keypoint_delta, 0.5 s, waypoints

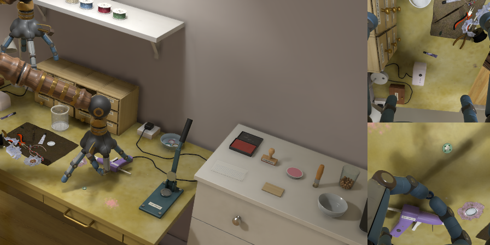R -193 1140 1427, 1 100 0, -60 0 80, 10, tips 0 -14 163, 136 0 165, 0 15 163, -134 0 168. L -535 876 1773, 0 100 0, 44 0 -90, 195, tips 0 110 179, 110 0 179, 0 -110 179, -110 0 179. Camera 1184, 6 53 85, 99 -12 0

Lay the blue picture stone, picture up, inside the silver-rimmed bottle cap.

R438494565493500509505500494t500501499i495500503m500497498r495500495 L499500500501501500501501500
